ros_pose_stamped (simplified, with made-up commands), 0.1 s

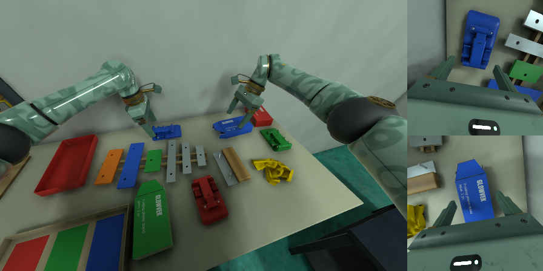R 666 -127 886, -14 39 -91, 94 33 0, 90. L 629 213 871, 4 -21 -98, -98 -21 0, 88. Base. Camera 210 1 1236, 71 1 -71, 1 -100 0
right_pose: {position: {x: 0.6662, y: -0.1267, z: 0.8863}, orientation: {x: -0.566, y: -0.797, z: -0.121, w: 0.171}}
right_gripper: {position: 0.0902}
left_pose: {position: {x: 0.6287, y: 0.2132, z: 0.8706}, orientation: {x: 0.773, y: -0.626, z: 0.083, w: 0.068}}
left_gripper: {position: 0.0881}
base: {forward: 0.0000, left: 0.0000, turn_left: 0.000}

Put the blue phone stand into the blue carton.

right_pose: {position: {x: 0.6638, y: -0.1207, z: 0.8735}, orientation: {x: -0.566, y: -0.798, z: -0.121, w: 0.171}}
left_pose: {position: {x: 0.6284, y: 0.2121, z: 0.8529}, orientation: {x: 0.771, y: -0.628, z: 0.080, w: 0.065}}
